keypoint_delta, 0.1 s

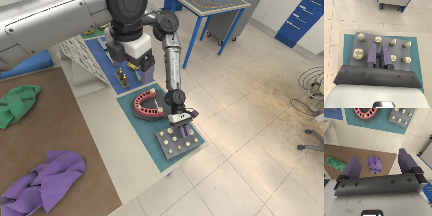R -44 276 318, 9 99 7, 80 -3 -60, 94. L 187 611 290, 34 59 -73, -90 -1 -43, 12. Base. Camera 676, 11 82 57, 99 -13 0

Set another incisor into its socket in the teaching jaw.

R501500500 L496460503511500505489500495
